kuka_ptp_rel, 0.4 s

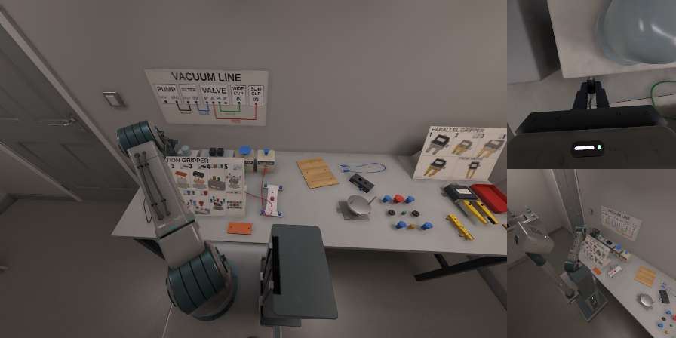R joints 55 61 -4 73 -7 43 38, 382 -554 49, -9 -12 -99, -100 0 9, 14. Torso joints 600. Base. Head -87 48. Camera -73 72 789, 3 -66 -75, -100 -5 0

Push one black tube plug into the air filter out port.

PTP_REL {A1 0.13, A2 0.24, A3 0.01, A4 -0.55, A5 0.04, A6 0.28, A7 -0.17}
GRIP(0.0)
